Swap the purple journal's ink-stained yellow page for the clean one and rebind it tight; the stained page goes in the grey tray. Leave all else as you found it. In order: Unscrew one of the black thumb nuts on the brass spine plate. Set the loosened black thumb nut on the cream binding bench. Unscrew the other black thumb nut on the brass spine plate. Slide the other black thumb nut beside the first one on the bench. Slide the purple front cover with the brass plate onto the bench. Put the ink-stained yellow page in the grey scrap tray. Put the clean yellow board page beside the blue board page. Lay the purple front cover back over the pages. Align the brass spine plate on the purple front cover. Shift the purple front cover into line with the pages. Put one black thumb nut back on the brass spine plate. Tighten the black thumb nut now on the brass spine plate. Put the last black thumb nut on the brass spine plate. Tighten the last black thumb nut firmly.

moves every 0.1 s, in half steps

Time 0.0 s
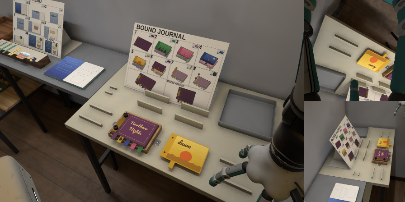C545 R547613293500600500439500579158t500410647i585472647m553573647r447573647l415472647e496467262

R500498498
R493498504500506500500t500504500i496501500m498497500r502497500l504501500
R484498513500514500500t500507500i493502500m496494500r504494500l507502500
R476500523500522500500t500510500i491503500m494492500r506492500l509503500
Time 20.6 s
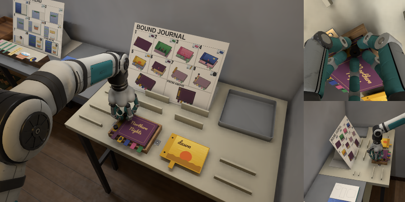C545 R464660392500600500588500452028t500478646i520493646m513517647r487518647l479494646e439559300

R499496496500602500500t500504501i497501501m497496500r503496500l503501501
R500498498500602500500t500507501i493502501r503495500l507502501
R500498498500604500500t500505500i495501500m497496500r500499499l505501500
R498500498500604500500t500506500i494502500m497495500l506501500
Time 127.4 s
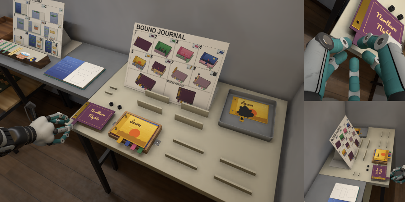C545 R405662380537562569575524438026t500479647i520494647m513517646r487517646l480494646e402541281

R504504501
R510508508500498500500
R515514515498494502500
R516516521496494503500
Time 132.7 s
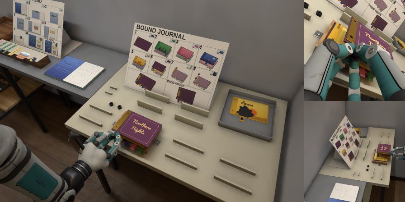C545 R458651359546517587580534451005t500490645i505499645m507509645r494509645l491497645e427541284

R511498492t501528477
Rt501528477
Rt501528477
Rt501528477r520473472
Rt502528477l536505469
Rt502528477r520473473
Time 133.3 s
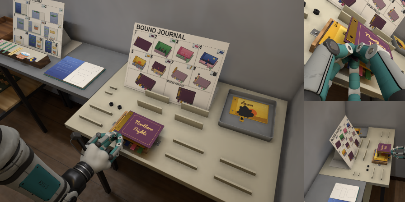C545 R459651358547517587580534450005t500490645i505499645m507509645r494509645l491497645e427541284

Rt502528477r520474473
Rt502528477
Rt502528477
Rt502528477
Rt502528477
Rt502528476r520474474
R496500501502498498500t502529476
R493506505499498496500t502529476
R490512512499498494500t502529476
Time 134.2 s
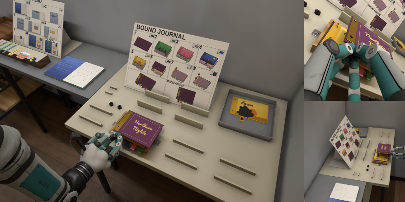C545 R459652359546517587581533451005t500491645i505500645m507509645r494509645l491497645e427541285

R485518517499498494500t502529476l536504469
R484522522499498494500t502529476
R486522521t502529476
R487522517500500498500t502529476r519474475
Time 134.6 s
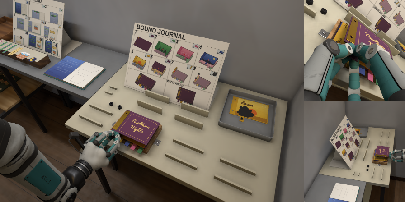C545 R456657364546516587583529452005t500490645i505499645m507509645r494509645l491497645e425546291

R488518513t502529476l536504470
R493512507t502529476
Rt502529475r519475475
R500502500t502529475
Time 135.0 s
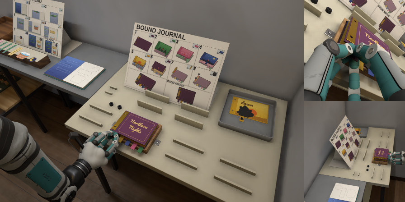C545 R454660366546516587583528451005t500491645i505500645m507509645r493508645l491497645e424549294

R500506498t502529475m478470467
R500510498498500500500t502529475l535504470
R500510498496500501500t502529475r519475476
R500508498493500504500t502529476
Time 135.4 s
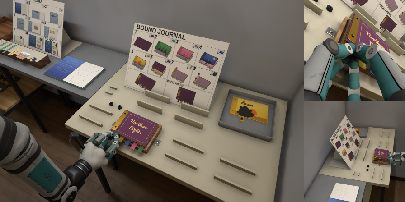C545 R454662366546517587582528451006t500491645i505500645m507509645r493509645l491497645e424550295

R500508498491498506500t502529475
R500506498491498506500t502529475m476470466r520475474l535503470
R500506498491500504500t502529475
R500508498491500504500t502529476
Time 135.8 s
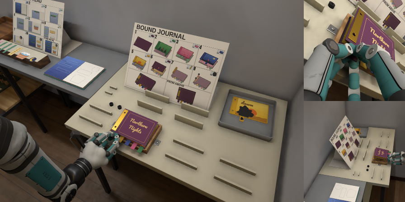C545 R454662366546522586582528450006t500491644i505500645m508509645r492509645l490497646e424548293

R500508498491498506500t502529476
Rt502529476m476470465
Rt502529476
Rt503529476r521475475
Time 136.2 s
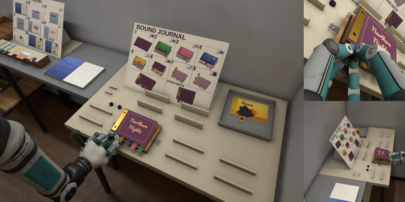C545 R454662366545525586582528449006t500491644i505500645m508509645r492509646l490497646e424547292

Rt503529476
Rt503529476
R500504498t503529476m476469464
R499500496t503529476
R499490496498500502500t503529476l536503470
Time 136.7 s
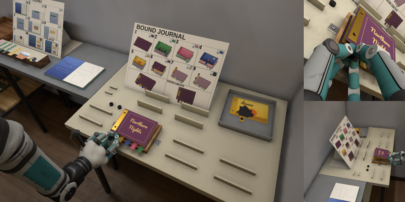C545 R454662366545525586581528449006t500491644i505500645m507510645r492509646l490497646e424547291

R500478498t503529476
R501466496502500502500t502529476m478469467l535504471
R503458493506500501500t502529476
R506460489508502500500t502529476
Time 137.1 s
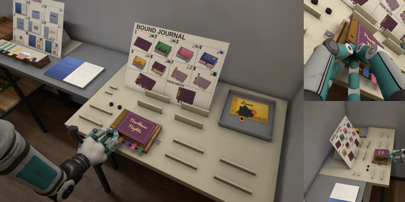C545 R454655365545523586581530450005t500491644i504500645m506510645r492508646l491497645e424542286

R512468479510502500500t502529476l534503472
R517480472510502500500t503529476i466509464
R520490469508502500500t503529476r521476475
R517496472506500501500t503529476r522477475l532504474
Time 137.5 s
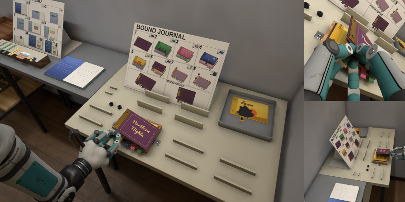C545 R458651360546518587580533450005t500491644i505501645m505510645r492508645l492496645e426540283

R512498479t503528476i465509463
R507498486502500500500t503528476
Rt503528476l531504475
Rt503528476i465508462
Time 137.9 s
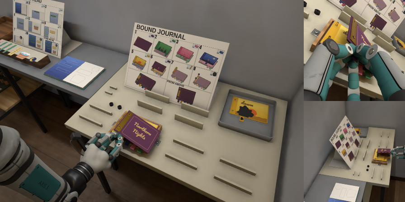C545 R459651358546517587580534451005t500491644i505501645m505511645r492508645l493496645e428540283

Rt503528476
Rt503528477r523478475
R500500498t503528477l530505476
R499504496500502498500t503528476i464508461
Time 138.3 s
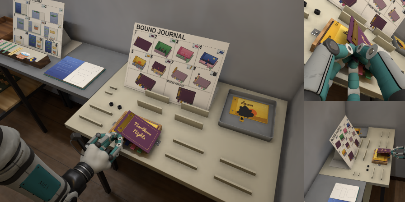C545 R459652358546517587580534451005t500491644i505501644m505511645r492508645l492496645e428541284

R501508494t503528476
R501514494497502496500t503528476
R500520492493500497500t503528476i464508460r524478475l529505476
R500524492492500502500t503528477l529505477
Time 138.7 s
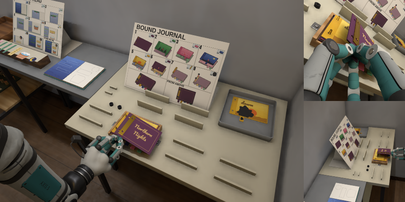C545 R459655357547519586581530449005t500491644i505501644m506510645r492508645l492497645e428543286

R502524491491500504500t503528477
R502522491489500506500t503528477r524478475
R503516493487500509500t503528476i463508459
R501510494485500509500t503528476m478469466
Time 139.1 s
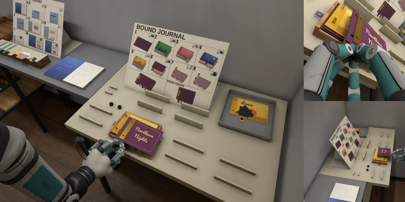C545 R460660356546528584579529447005t500492644i504501644m507510645r492509646l491497646e428542286

R501508496483500509500t502528476i467509465r523477474
R501506496485500509500t502528476l531503476
R501504496485500509500t502528476
R500504498485500509500t502528476
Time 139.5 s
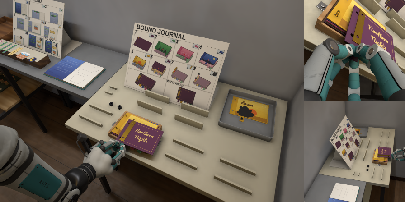C545 R460662355544539581578528444005t500492643i504501644m508510645r493509646l490498646e428539281

R500502498487502509500t502528477i467509466l532503475
R500502498487502509500t500525481r525475470l536503469
R500502498489500508500
R502502498491500506500
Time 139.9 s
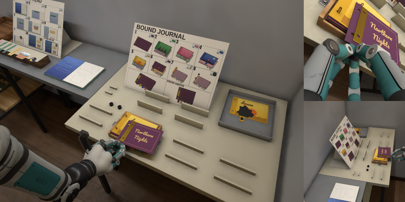C545 R460663355543547577576527441006t500492644i505500644m508509645r493509646l490498646e428536277

Rt500513492i481505485m486483486r514486487l520502487
Rt500500499i499500500m499500500r501500500l501500500
Rt500500499i501500500m500501500r500501500l500500499
R502498498498500502500t500500499r500500499l500500499
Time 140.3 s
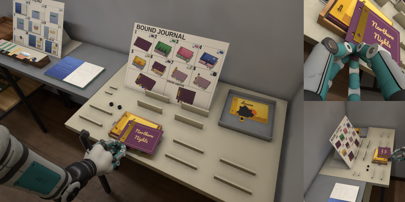C545 R460663355542549576576526441011t500489644i506500645m510512647r491511647l487497647e428536276

Rt500501499i500500499m500499499r500500499l500500499
R500498498t500500499i500500499m500499499l500500499
Rt500497499i503499499m501501499r498503499l497499499
Rt500498500l497498499
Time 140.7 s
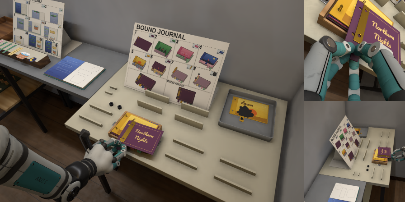C545 R460663355542549576576527441015t500487644i508499644m511513646r490513646l486497646e428535276

Rt500499500m500500499r498503499
Ri502499501r499501500
Rt500498501i506497501m499500500l498499500
Rt500497502i508496502m500501501r500501501l498499501
Rt500496502
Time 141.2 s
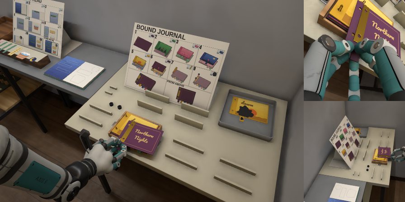C545 R460663355542549576576527441018t500485645i513497645m511514646r489515646l483495646e428535276

hold
Rt500498501i502499501m500501500
R499498494t500496501i504498501m501503500r499502500l497499500
R493498487
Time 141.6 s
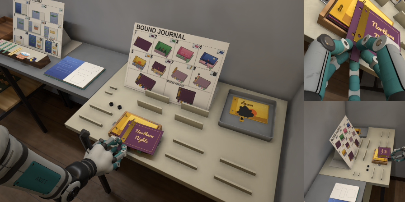C545 R460663355542549576576527441022t500481647i518495646m511515647r489516647l482495647e428535276

R490496480500500502500t500497500
R489494476498500502500l499499500
R490488482491496506500m501501500r499501500
R494480491484494513500
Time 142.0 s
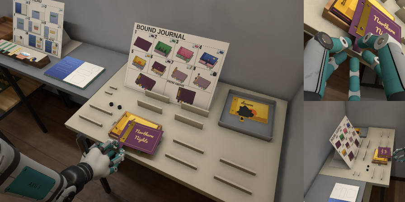C545 R457662351540553575576527441027t500478647i520493647m512517647r488517647l479493647e427533271

R502468502477492519500
R509454513471488520500
R515442524467484521500
R521440537465482517500
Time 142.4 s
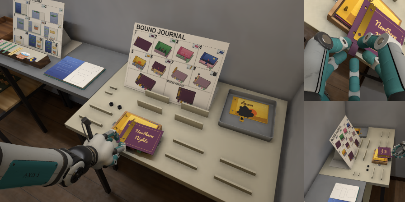C545 R458654353525571566577526442028t500478647i521493647m513518647r487518647l479493647e427526255

R528444548462482514500
R530452559458480512500
R533462563453480511500
R532476559453480509500
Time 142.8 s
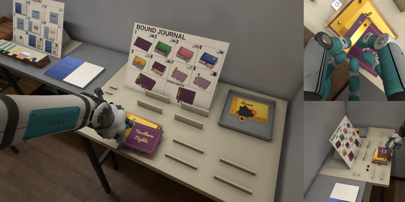C545 R464644365510590543584516447028t500478647i521493647m513518647r487518647l479493647e430528260

R529488553453482509500
R521496543454482507500
R514500530458484504500
R507502517468490504500
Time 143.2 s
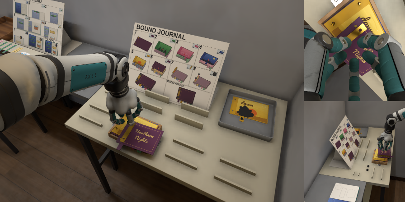C545 R469643374502599511590503456028t500478647i521493647m513518647r487518647l479493647e437539279

R503502505478494502500
R500500500488496500500
hold
hold
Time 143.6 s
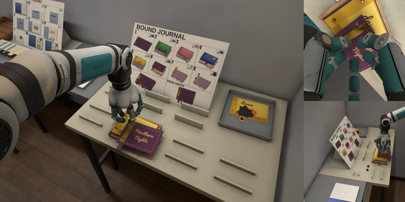C545 R469644375500600500591500458028t500478647i521493647m513518647r487518647l479493647e439544285

R499498496
hold
Rt500493502i510497503m504505502r496506502l490497503
Rt500473507i531490507m515521506r484522506l469490507
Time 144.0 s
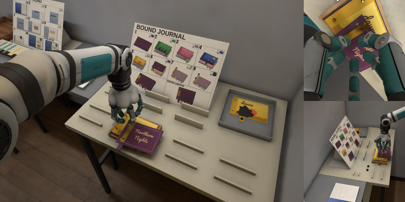C545 R469644375500600500591500458035t500474648i526492649m515521648r485521648l474492649e439544285

Rt500450505i564479499m529540505r471540505l436479499
Rt500445498i577475483m533546498r467546498l423475483
Rt500460494i557482480m526536494r475535494l444482480
Rt500478494l471491484
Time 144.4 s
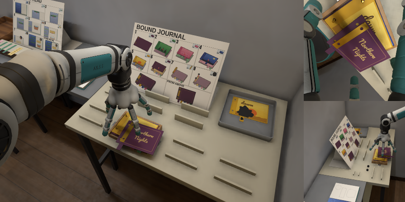C545 R469644375500600500591500458153t500415649i603467638m550568649r451568649l398467638e439544285

Ri510497492l489496492
Ri505498496l491497493
Rt500503500i506498494m500500499r500500499
R501506496t500510500m497497499r502497499
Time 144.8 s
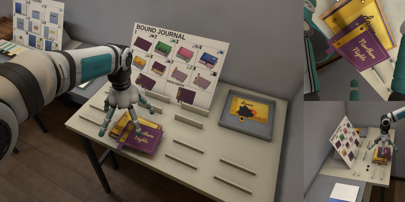C545 R469644375500600500591500458158t500412647i608465634m552572647r448571647l388464630e439544285

R501514496t500512500m496494500r504494500
R501530496t500510500m495492500r505493500
R499542496t500507500m494492500r506492500
R499540496500500502500t500506499m494492499r506492499
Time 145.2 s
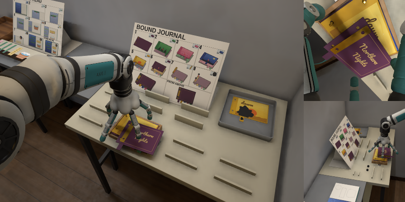C545 R469652375500600500591500458136t500425647i608465633m545562647r455562647l387463629e439545287

R499528496m494492499r506491499
R499512496t500505500m494492500r506492500
Rt500506500m494491500r506491500
R500498498t500507500m493491500r507491500
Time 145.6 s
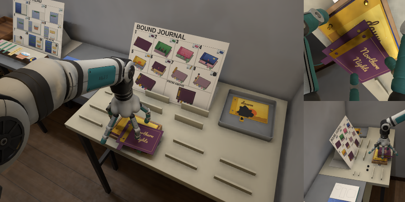C545 R469655375499600500591500458115t500432647i608465633m538552647r462552647l387463629e440546288

Rt500507500m493491500r507491500
Rt500508500m493491500r507491500
Rt500508500m493491500r507491500
Rt500508500m493490500r507490500
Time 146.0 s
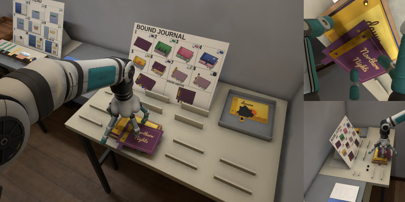C545 R469655375500600500591500458090t500442647i608465633m530541647r471541647l387463629e440546288

Rt500508500m493490496r507490496
Rt500509500m493490492r507490492
Rt500510500m494491489r506491489
Rt500510497m494492490r506492490
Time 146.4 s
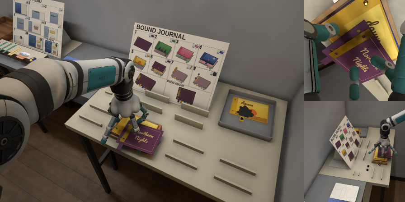C545 R469655375500600500591500458062t500453647i608465633m521528637r480528637l387463629e440546288

Rt500511493m494492494r506492494
Rt500511489m494491497r506492497
Rt500511489
Rt500510493
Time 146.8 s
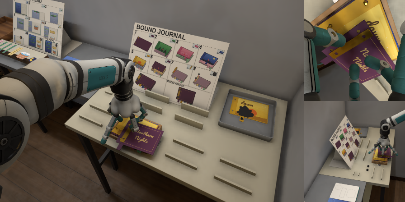C545 R469655375500600500591500458038t500468634i608465633m514519633r486520633l387463629e440546288

Rt500509497r501498500
Rt500507499
Rt500497501m499499499r501499499
Rt500500498i503499498m496495496r504494496l503501503
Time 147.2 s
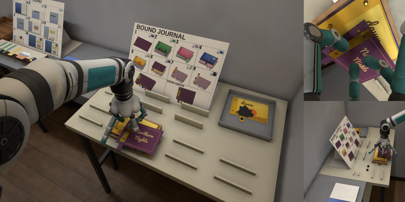C545 R469655375500600500591500458032t500472633i609465633m513518632r487518632l387463629e440546288

Rt500502500i504498496m499499500r501499500l499500500
Rt500503499l499500500
Rt500506497i500500499m498498499r501498499l501501501
Rt500502500i502500499m501501501r499501501l500500499
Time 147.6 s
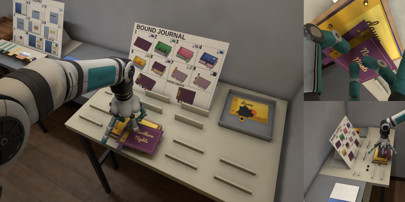C545 R469655375500600500591500458025t500477631i611464631m511516631r488516631l388464630e440546288

Rt500502500i501500499m499499500r501499500l500499500
Rt500500502m502502501r499502501l499499499
hold
R500504498
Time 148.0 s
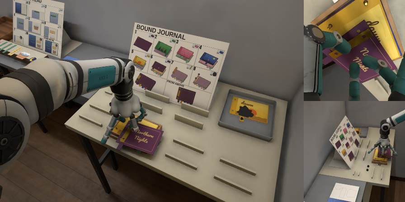C545 R469655375500600500591500458027t500478632i612464629m513517632r488517632l389463630e440546288

R500512498l499500499
R499522496i501500500
R499526496
R500526498
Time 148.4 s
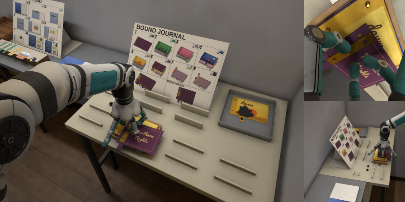C545 R469660375499600500591500458028t500478633i613464629m513518632r487517632l389464631e440548289

R500522498l497499497
R500516498
R500508498
R500504498
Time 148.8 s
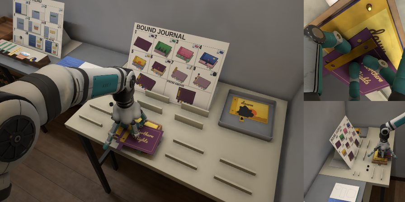C545 R469664375499600500591500458028t500478633i613464629m513518632r487517632l388464630e441550291

R500504498
hold
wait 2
R501500496
hold
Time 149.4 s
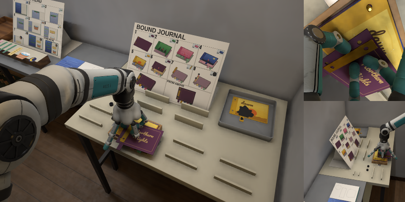C545 R470664375500600500591501458028t500478632i613464629m513517632r487517632l388464630e441550291

hold
R500500498
hold
Rm500501501
Rr499501501
hold
R500502498t500501501m499500501r500499501l499500499
Rt500505500m497497500r503496500
hold
Rt500505500m497496500r503496500
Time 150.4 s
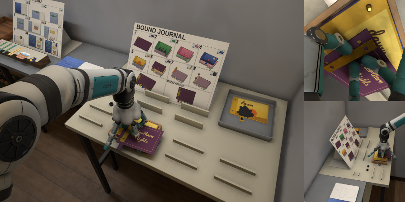C545 R470664375500600500591500458021t500482632i613464629m511516632r489515632l389464631e441550291

Rt500504500m498496500r503497500
Rt500502501m498497501r501499501
Rt500500499m500499500
Rt500502498i497501502m499498498r501498498l500500499
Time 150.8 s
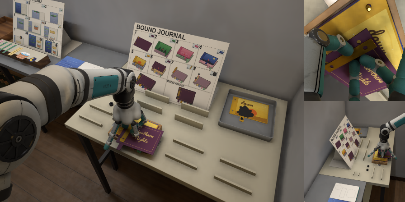C545 R470664375500600500591500458017t500483633i613464629m510513633r490513633l389464631e441550291

Rt500503497i494502505l503501503
Rt500504498i494502505r502498498l505501504
Ri494502505l504501503
Ri494502505l504501503
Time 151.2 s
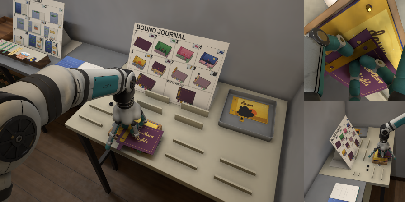C545 R470664375500600500591500458017t500484632i606466635m510514632r491514632l395466636e441550291

R499502496i494502505m499497498l505502503
Ri494502504l505502504
Ri494502504l505502503
Rr500496499l504502503
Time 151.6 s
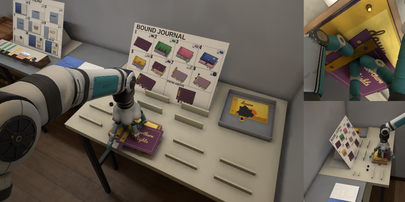C545 R470664375500600500591501458017t500484632i599468640m509514632r491514632l401468640e441550291

R499496496i495501503l502501501
R499492496l502501501
R500488498
R500486498l503501501
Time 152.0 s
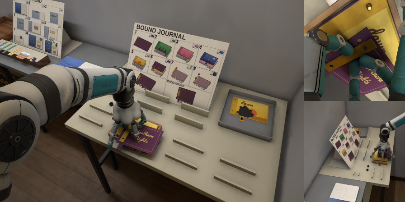C545 R470663375499600500591500458017t500483633i595469643m509514632r491513633l404469642e441550291

hold
Rt500504497m500497499l502500501
R500496498
hold
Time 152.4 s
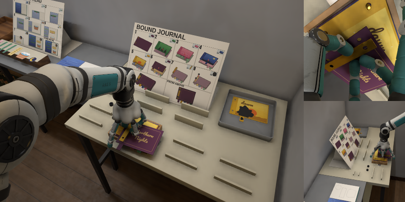C545 R470662375500600500591500458017t500483633i595469643m509513632r491513633l406469643e441549290

hold
hold
R494498499500498500500
R490500500500496500500
R488502500500496500500
